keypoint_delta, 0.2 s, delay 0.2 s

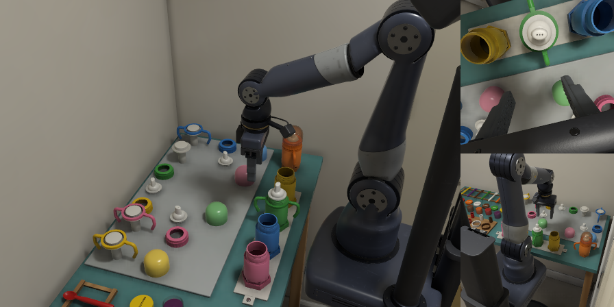R 51 721 954, 0 100 0, -26 0 -97, 64. Base. Camera 883, -1 58 82, 100 1 0

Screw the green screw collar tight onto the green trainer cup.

R416515557496501506504501494 B500500500
